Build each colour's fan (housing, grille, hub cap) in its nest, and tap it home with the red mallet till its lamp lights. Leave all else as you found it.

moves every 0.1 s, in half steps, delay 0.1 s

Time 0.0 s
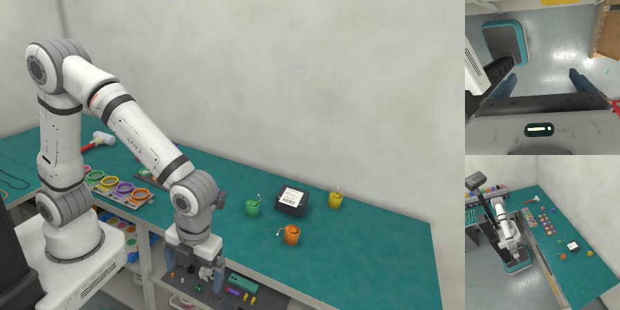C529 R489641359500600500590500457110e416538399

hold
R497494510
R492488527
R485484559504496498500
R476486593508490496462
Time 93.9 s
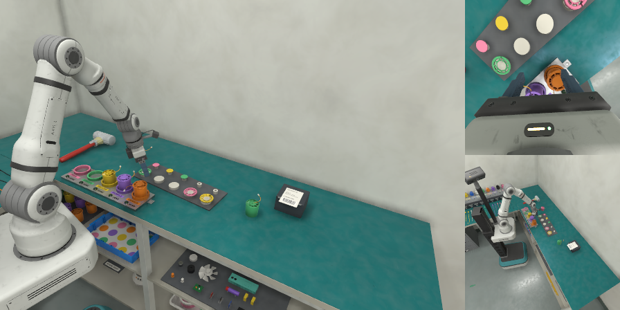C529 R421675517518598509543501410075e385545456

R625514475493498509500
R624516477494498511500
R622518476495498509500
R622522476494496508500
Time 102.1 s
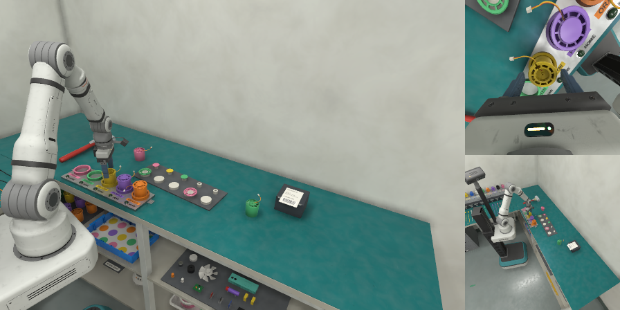C529 R374685525500600500513500401074e371552469

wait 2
R506484502500496500500
R515470507500492500500
R543460520500480500500
R573462533498468499471
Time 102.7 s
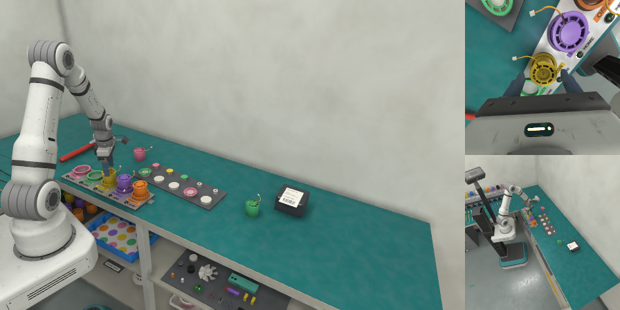C529 R375682526500600500516500401074e372550468

R601472545498460499500
R618488553500456500500
R626502557500452500500
R627512558501450498500
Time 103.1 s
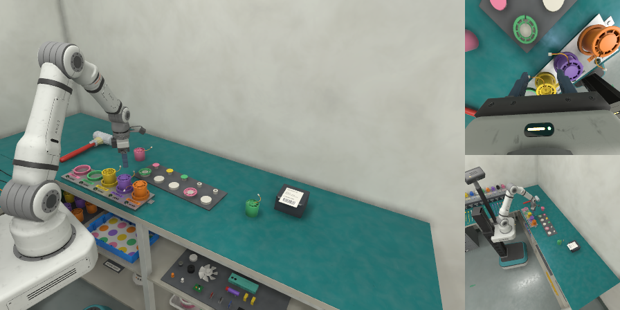C529 R397677536500600500545500411050e384554471

R626522557501452498500
R621528556501452498500
R614538552500454500500
R600542544501460498500
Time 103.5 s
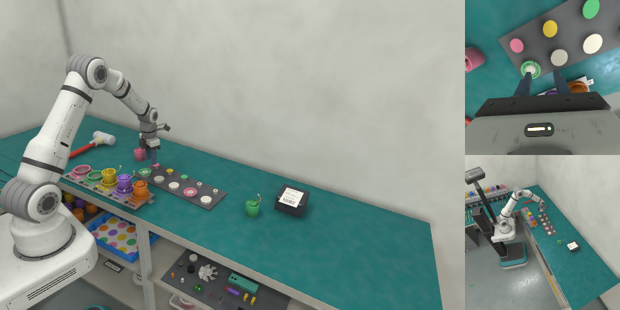C529 R420680546500600500570500428045e394563478

R570542531501472498500
R540536521501482498500
R515522509
hold
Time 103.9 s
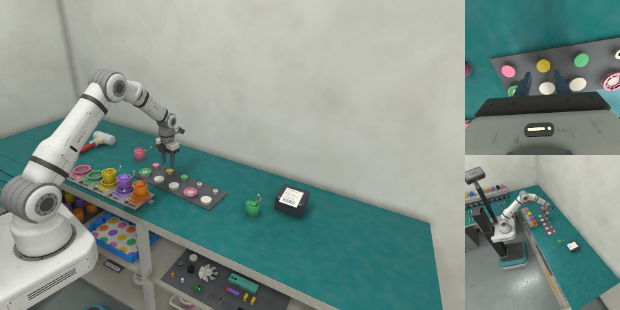C529 R435689553500600500584500445045e403574485

hold
R498500499
hold
hold
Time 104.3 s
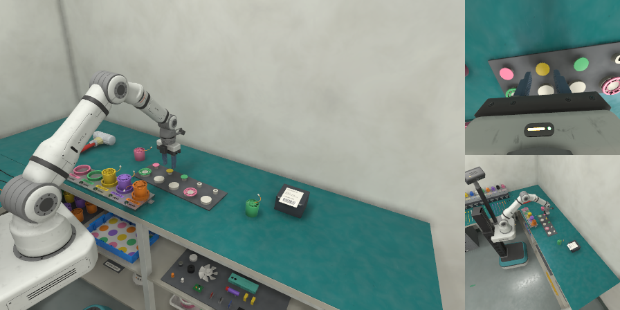C529 R436690554500600501584500446045e404575486

R500500500500498500500
hold
hold
R498512499
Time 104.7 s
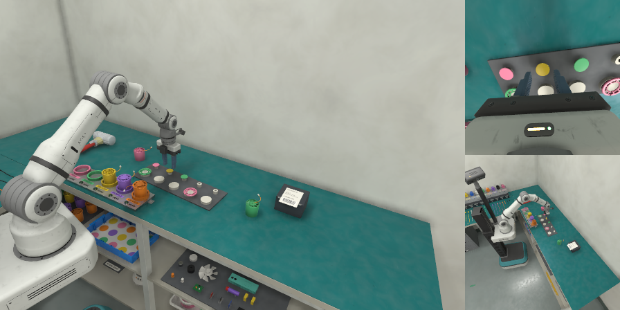C529 R436690554500600500585500447045e404575486

R498526499
R500532500
R500526500
R500516500
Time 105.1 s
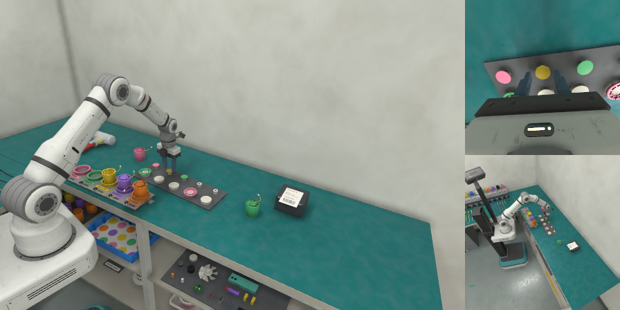C529 R436695554500600500584500447045e405578488

hold
hold
R500498500500502500460
R500498500500502500460
R500500500500500500460
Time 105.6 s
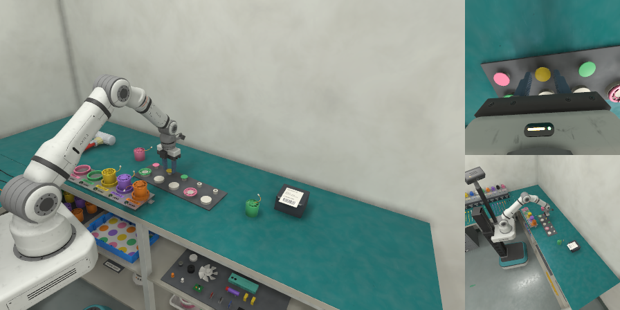C529 R436696554500600500584500446044e405578488

R498500499500500500465
hold
hold
hold
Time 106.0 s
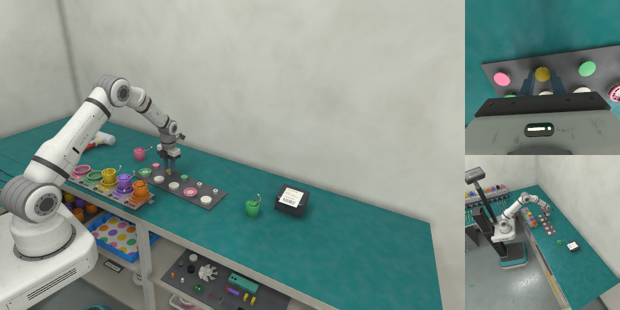C529 R436696554500600500584500446032e405578488

hold
R500484500
R498468499
R489452494
R473450486
R442448473
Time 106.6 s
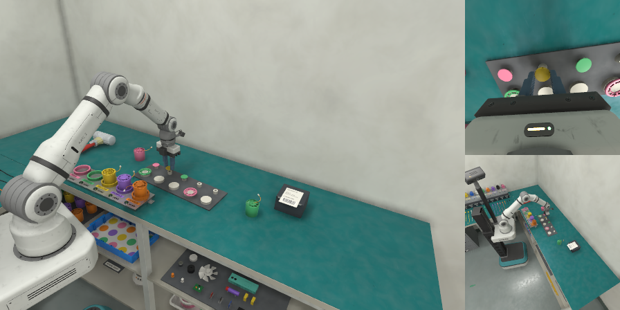C529 R434689553500600501584500446032e402572485

R414454461
R395458452
R388466449
R385472446
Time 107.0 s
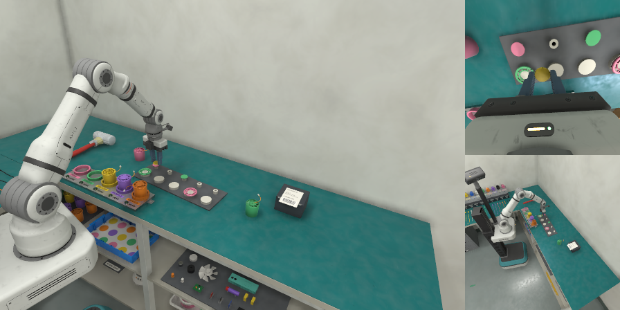C529 R417680545501600501584500446032e390559476

R382476447
R382482447
R384488448
R391498451
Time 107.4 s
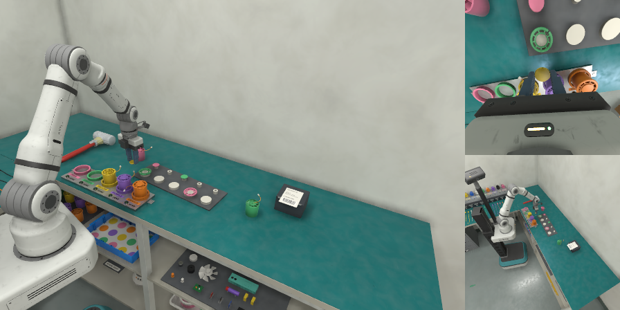C529 R395676535501600501584500446032e381552469

R405506457499498502500
R432516467
R459522481499500502500
R482516494
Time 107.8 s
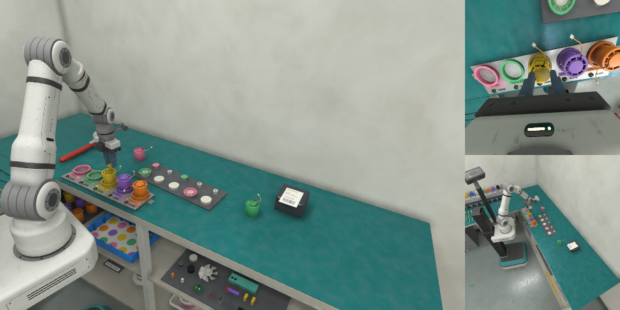C529 R376677526501600500584500446032e372548464

hold
R500500500
hold
hold
hold
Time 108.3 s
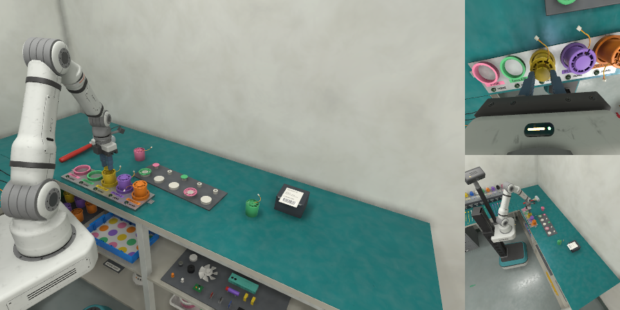C529 R374679525500600500584500446032e371549465

R502510501
R502520501
R502524501
R500518500
R500510500
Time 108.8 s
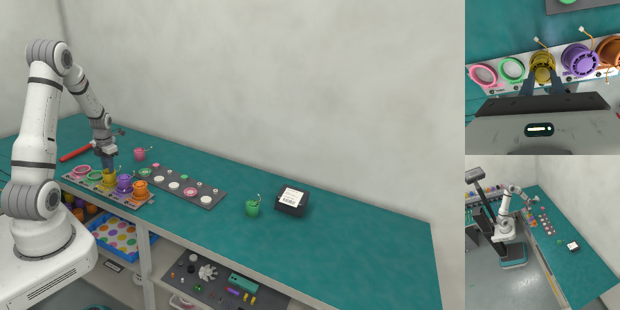C529 R374682526500600500584500446032e371550467

hold
hold
hold
R500502500500500500513
hold
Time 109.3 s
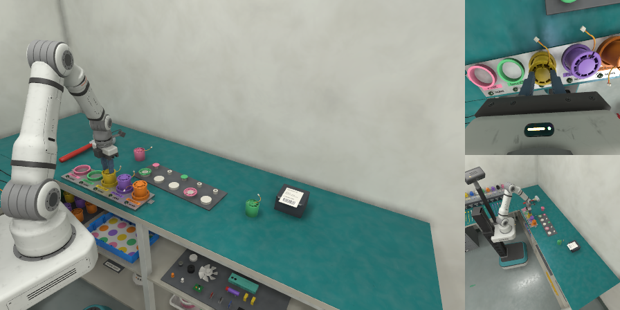C529 R374684526500600500584500446032e371551468

hold
hold
hold
hold
hold
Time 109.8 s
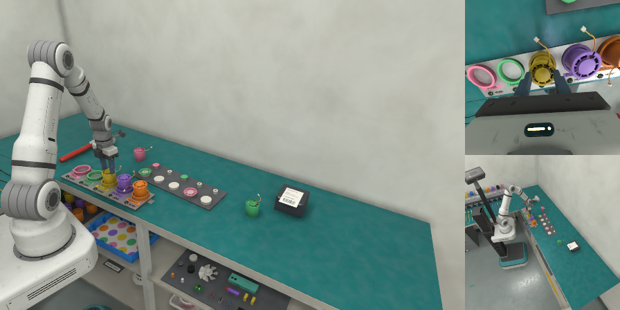C529 R374684526500600500584500446045e371551468

hold
R498492499
R498484499500500500469
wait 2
R500500500
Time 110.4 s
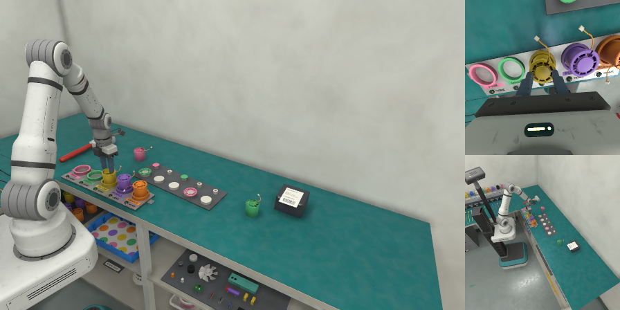C529 R374682525500600500584500446035e371550467

hold
hold
R500500500
R500506500
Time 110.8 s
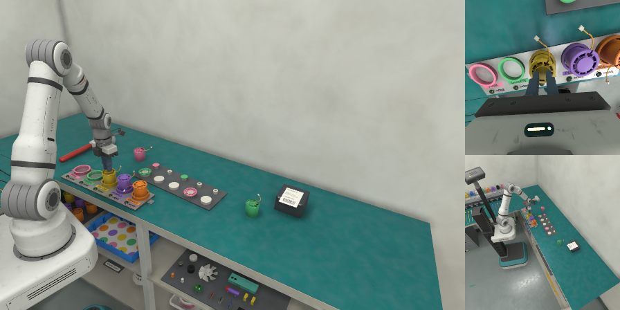C529 R374682525500600500584500446014e371550467

R500512500
R500518500
R500518500
R500524500
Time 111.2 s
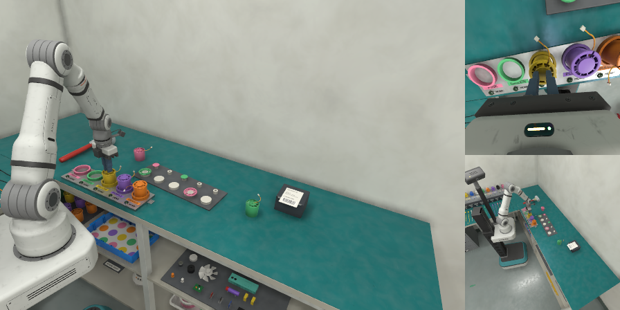C529 R374683525500600500584500446014e371551468

R500526500
hold
hold
R500512500
R500498500
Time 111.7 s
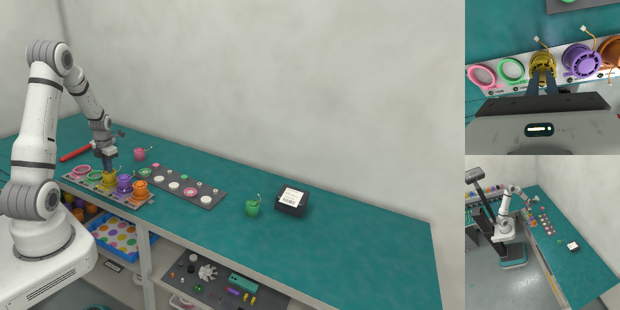C529 R374683525500600500584500446014e371551468

R501482498
R507470498
R531466493500502500500
R560472488500504500540
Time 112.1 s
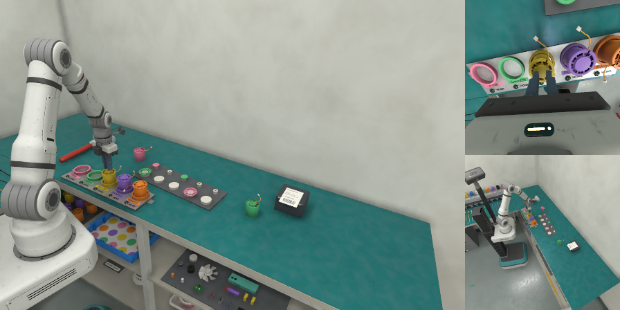C529 R376679525500600500584500446014e372549464

R592478480500506500540
R614482474500508500540
R627488469500512500540
R632492470498512499540
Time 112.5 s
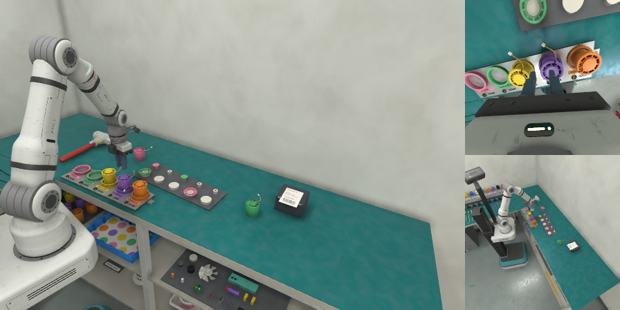C529 R398675520499600500581501441035e382547460

R634492470498512499537
R633494472500510497500
R634496470501510498500
R634498470500512500500
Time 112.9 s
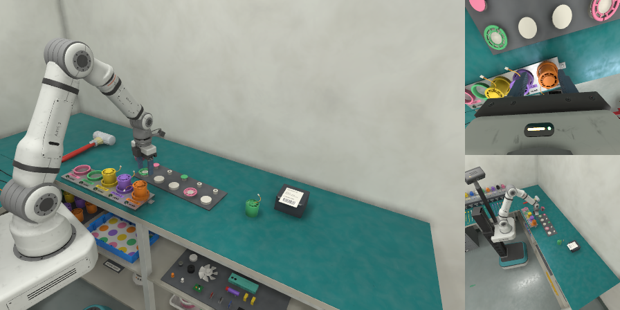C529 R422674515500600500577500436067e391547457

R634500470498512499500
R633500472500512497500
R633502472500510497500
R634502470498510499500
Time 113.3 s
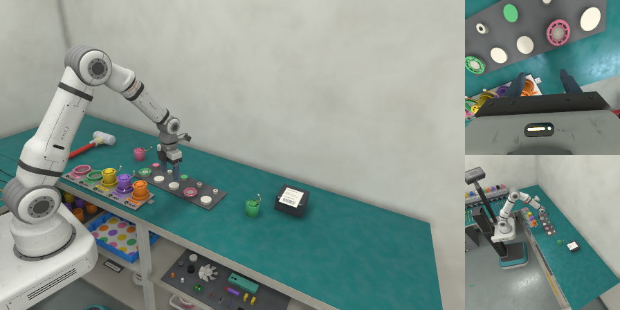C529 R449673509500600500571500429072e403551456

R636504471498512499500
R633504472500512500500
R633504472501512498500
R633506472501510498500
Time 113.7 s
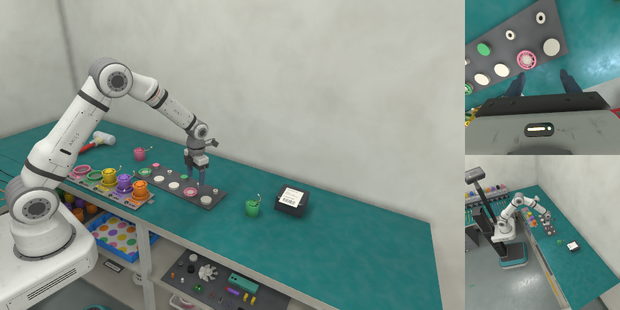C529 R477674503499600500565500424072e418558455

R633508472500510497500
R633508472498512499500
R633510472498512499500
R632514470500512500500
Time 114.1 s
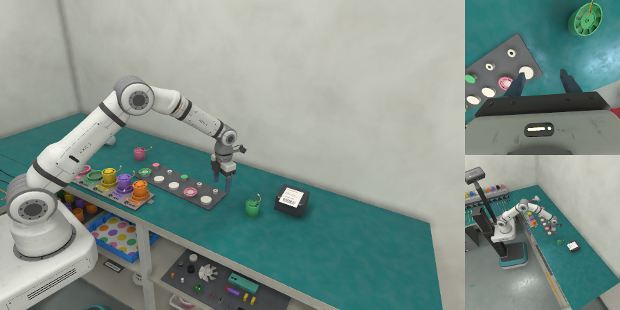C529 R505676497499600500559500419072e433569454

R625518473501510498500
R612520476501510498500
R583522484
R553524490
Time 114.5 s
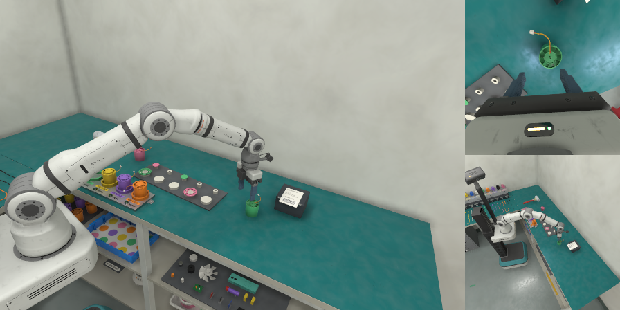C529 R531680491499600500552500415072e451592452

R524514496
hold
R500498500
hold
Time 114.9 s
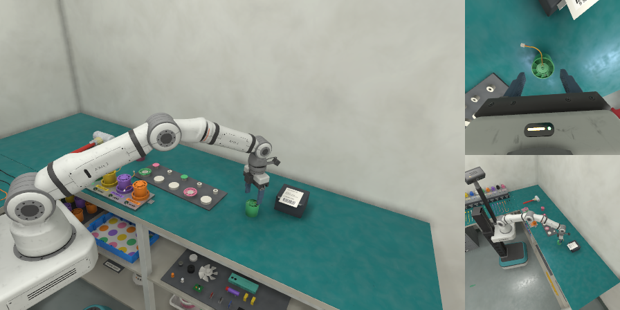C529 R534682490500600500552500415072e453596452

hold
R500516500498502499500
R500532500
R502546501500502500500
R503548500
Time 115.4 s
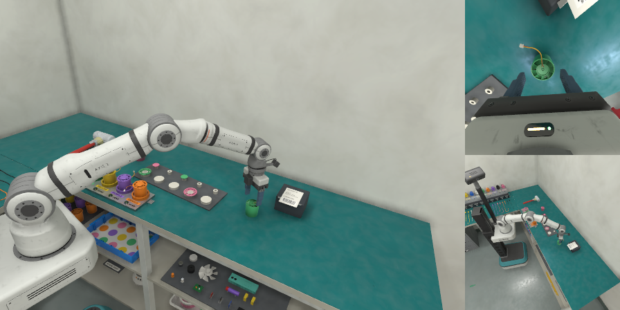C529 R534685490500600499552499414072e453597453

R501542498
R498534499
R500518500
R500506500
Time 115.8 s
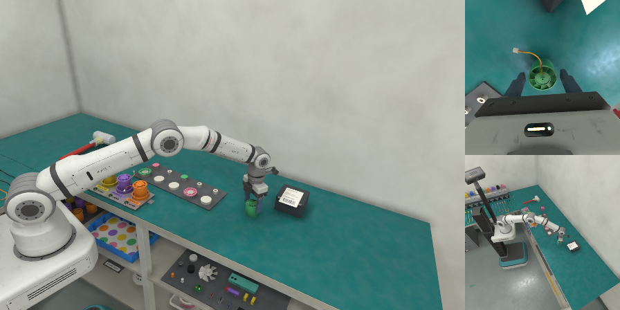C529 R534694490500600500551500414072e455602453

hold
R498498499500500500477
hold
hold
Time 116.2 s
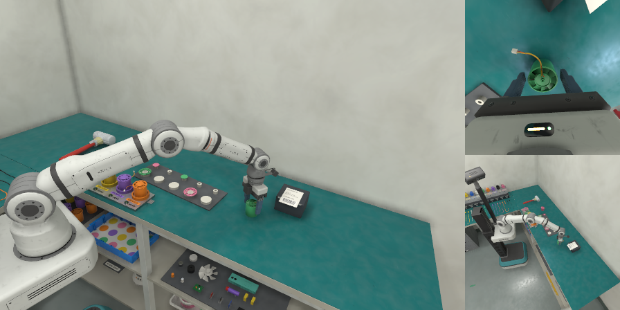C529 R534695490500600500551500414072e455602453

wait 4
R500500500500500500494
hold
hold
hold
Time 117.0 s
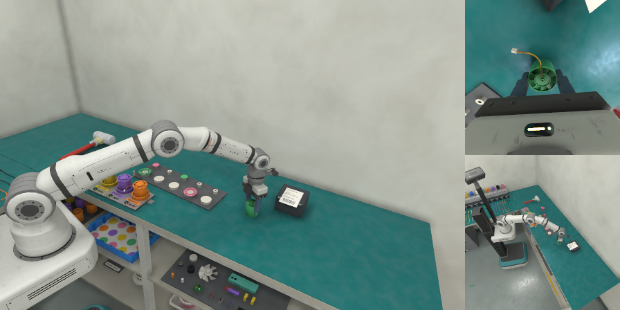C529 R534695490500600500551500414054e455602453

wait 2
R493484502
R478466506
R447454512
R416454521
R392458528
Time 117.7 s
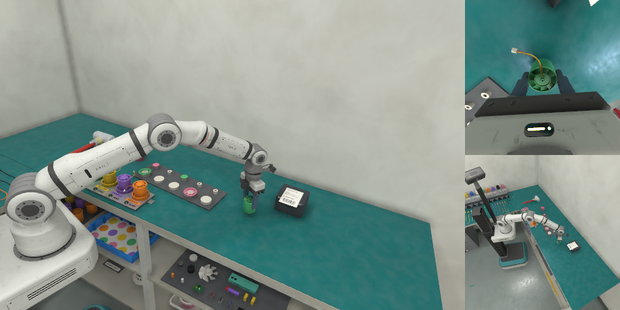C529 R529690491500600500551500414054e452594454

R378462530
R373468531
R373472531
R373476531
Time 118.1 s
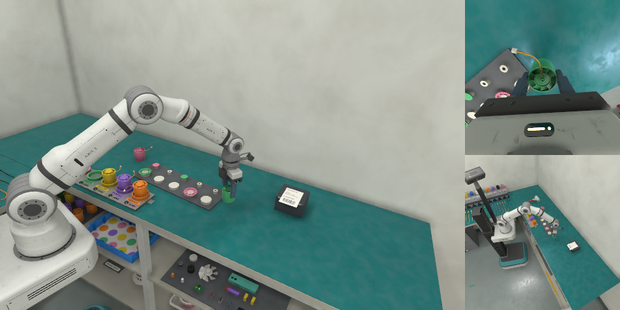C529 R502681498501600500551499414054e433570456

R373480531499502502500
R372480532
R373482533
R372482532
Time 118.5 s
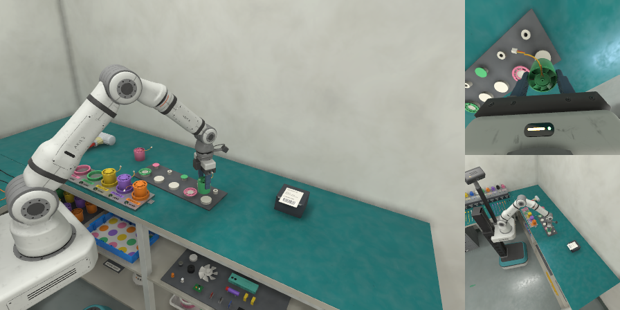C529 R479678504501600499551499414054e422561457

R372484532
R372486532
R373488533
R372488532502502501500
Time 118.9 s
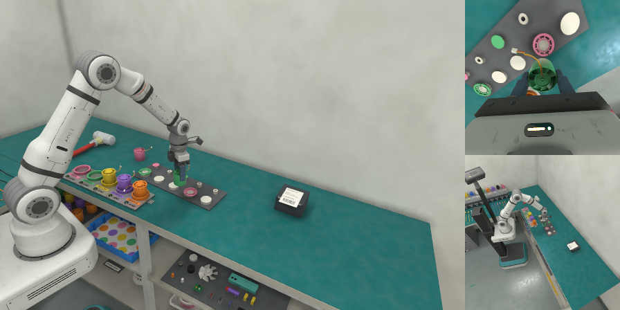C529 R453674510501600499551499414054e407553458

R372488532
R372488532
R373490533
R372492535
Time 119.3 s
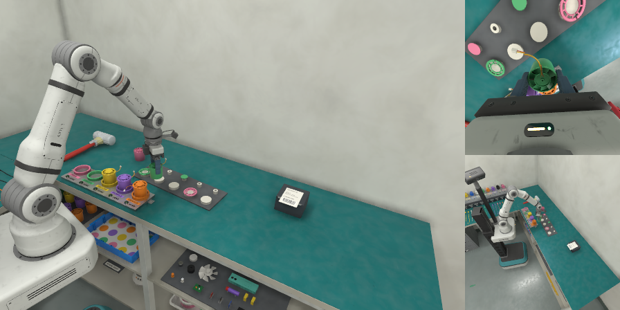C529 R423672518501600500550499413054e390548458

R372494535
R372494535
R373494533
R370496534
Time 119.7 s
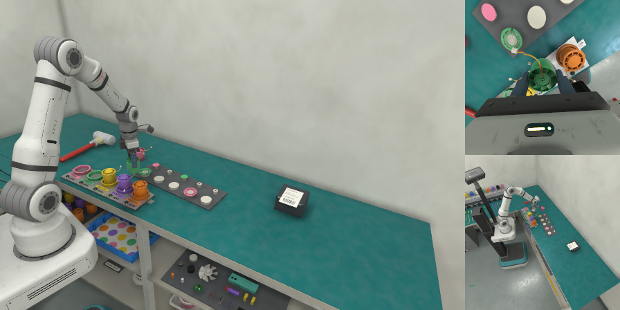C529 R400671524501600500550499413054e382547459

R370498534
R372502535
R375504535500502500500
R388510530
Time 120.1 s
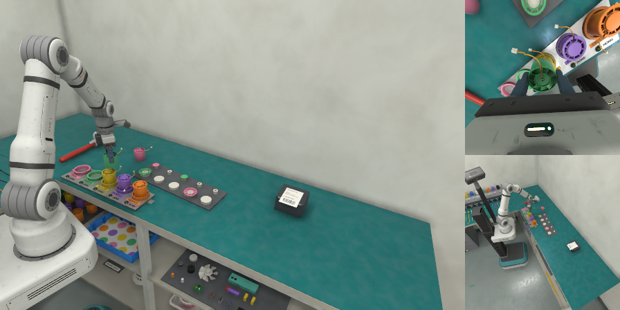C529 R370670531501600500550499413054e368548464

R408516527
R444530517500500503500
R475542509
R495548504
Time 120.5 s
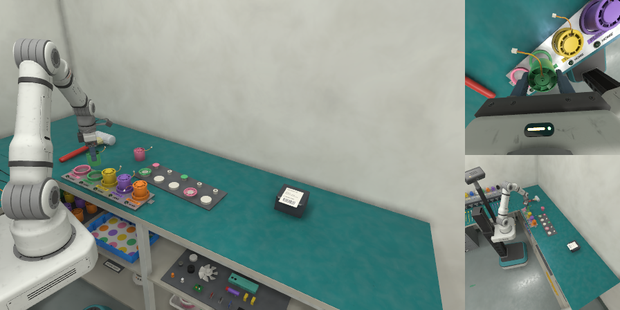C529 R354674535501600499549499413054e362551468

R499542502
R500526500
R500510500
hold
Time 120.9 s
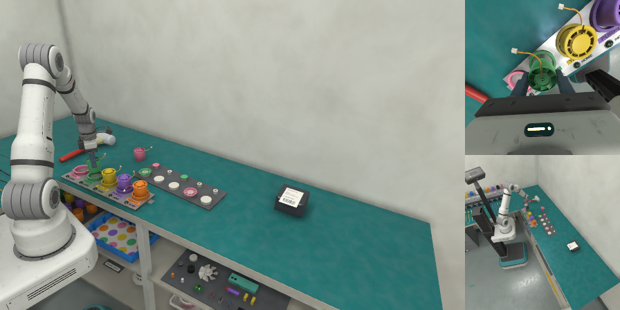C529 R353682536500600499549499413054e361555473

hold
R500498500
hold
hold
hold
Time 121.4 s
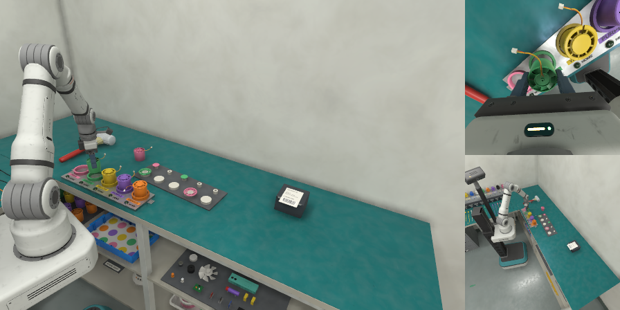C529 R353682536500600499549499413054e361555473

hold
R500514500
R498528499
R498536499
R500534500502500501500
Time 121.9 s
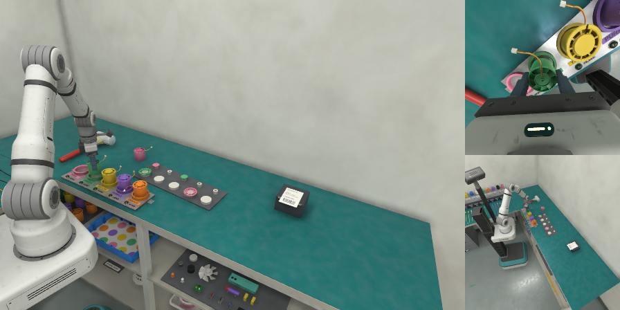C529 R353686535500600499549499413054e361556475

R500530500
R500524500
R500514500
hold
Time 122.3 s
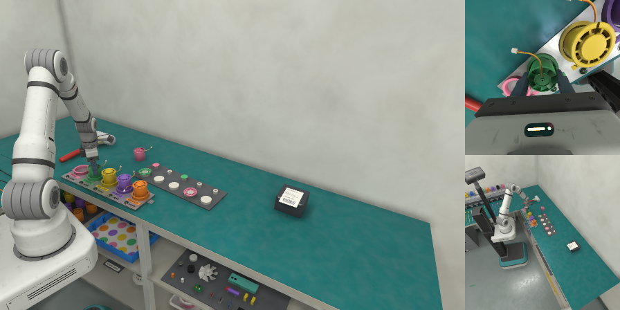C529 R353692536500600500549500413054e361559479

hold
hold
R500502500
R500500500500500500518
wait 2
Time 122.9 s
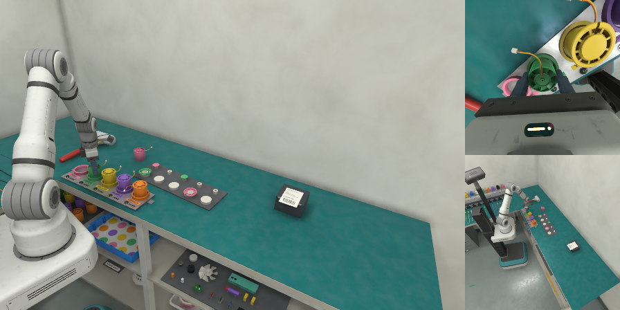C529 R353692536500600500549500413054e361559479

hold
hold
hold
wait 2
R500484500
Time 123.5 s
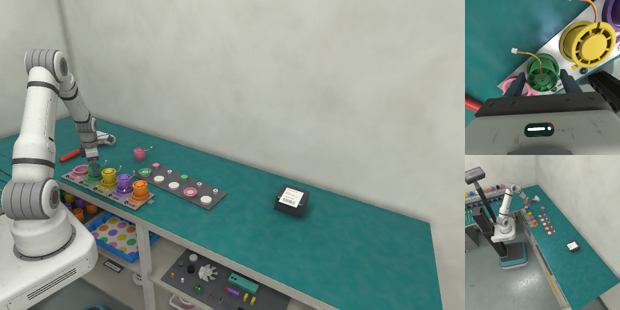C529 R353692536500600500549500413072e361559479

R501466498
R501448498
R506440499
R527444508500496500500
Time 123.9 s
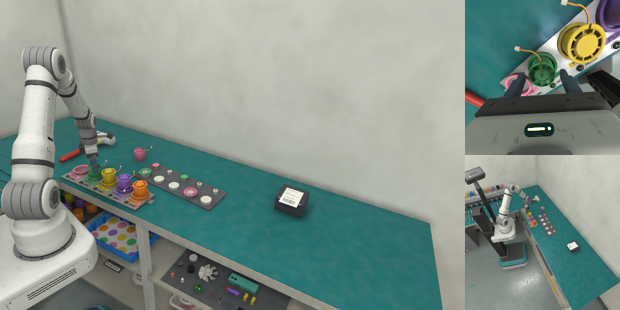C529 R353684535500600500549500413072e362554473

R555456514500492500503
R587472522498488499500
R610484527498486499500
R622496529501484498500
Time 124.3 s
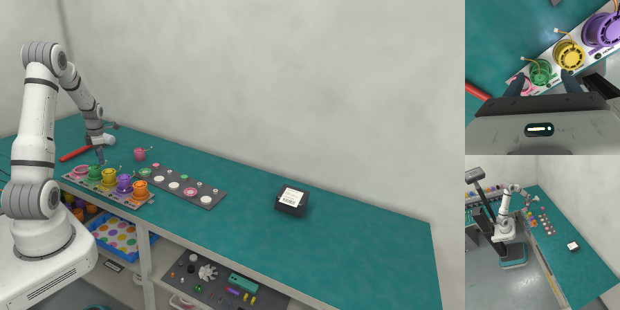C529 R366676539500600500554500416075e369553471

R625506531501484498500
R622518531501484498500
R618530531500484500500
R603544524500486500500
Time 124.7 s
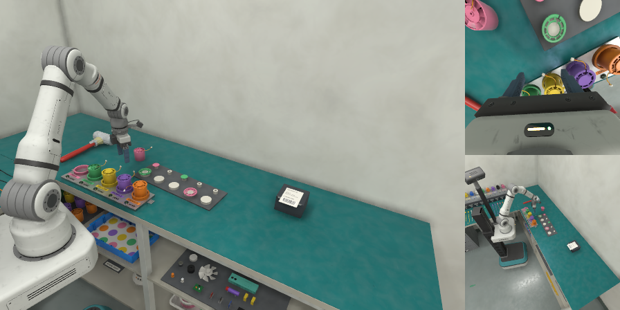C529 R392678545500600500564500423075e382558477

R581552520500488497500
R549552512500492497500
R522542507501494498500
R507524501
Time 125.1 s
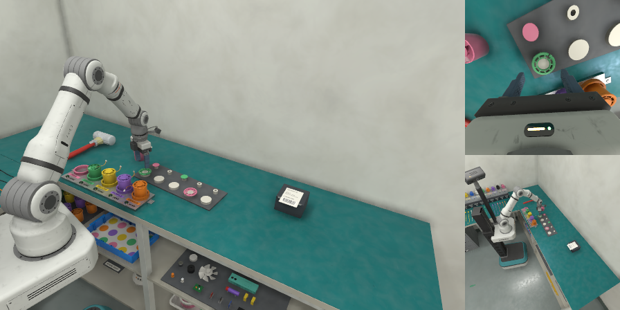C529 R406688549500600500569500428075e389566483

hold
hold
hold
hold
